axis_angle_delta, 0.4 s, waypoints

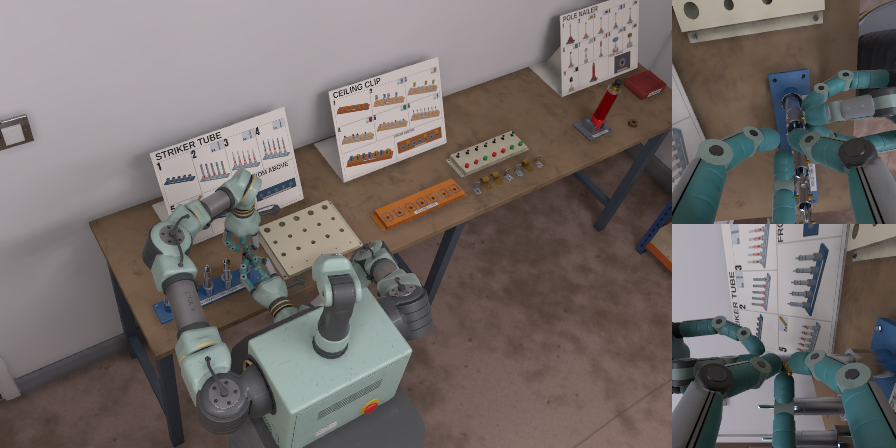R 495 -83 110, 100 0 0, 0 50 -86, 8, tips 0 -11 147, 12 7 147, -10 6 147. L 532 -73 146, 0 0 -100, -92 -38 0, 10, tips 0 13 147, 11 -6 146, -11 -6 147. Base. Camera -476 455 1687, 48 -40 -78, -52 -85 11

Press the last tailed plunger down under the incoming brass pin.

right position: -0.4 0.0 0.0; rotation: -0.22 0.80 -0.55 0.3; gripper: 1.0; thumb: 0.0 -0.2 0.0; index: 0.0 0.0 0.0; middle: 0.0 0.0 0.0
left position: 0.0 0.0 -0.1; rotation: -0.36 -0.50 -0.79 0.3; gripper: 1.0; thumb: 0.0 0.0 0.0; index: 0.0 0.0 0.0; middle: 0.0 0.0 0.0
base: 0.0 -0.1 0.0
